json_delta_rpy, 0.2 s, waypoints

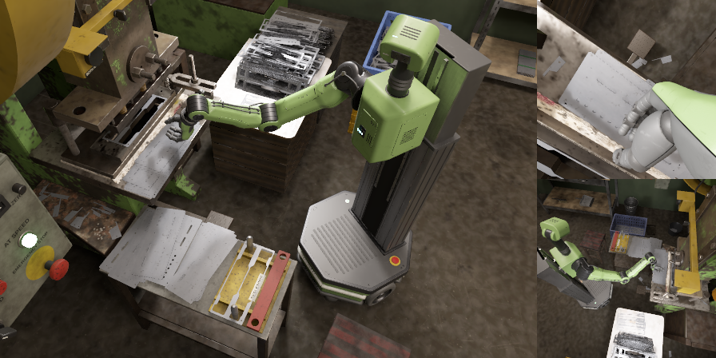R 624 -491 833, 57 -75 -34, -21 27 -94, 19, tips 15 30 125, 21 63 125, 4 64 125, -12 64 122. Base. Camera 852 659 1978, -30 -53 -79, -88 48 1

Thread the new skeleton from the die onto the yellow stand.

{"arm": {"position": {"x": 23.0, "y": -28.0, "z": -5.1}, "rotation": {"roll": 2.7, "pitch": 1.8, "yaw": -1.4}, "thumb": {"thumb_x": -0.1, "thumb_y": 0.1, "thumb_z": 0.0}, "index": {"index_x": 0.0, "index_y": 0.1, "index_z": 0.0}, "middle": {"middle_x": 0.0, "middle_y": -0.6, "middle_z": 0.0}, "ring": {"ring_x": 0.0, "ring_y": 0.1, "ring_z": 0.0}}}
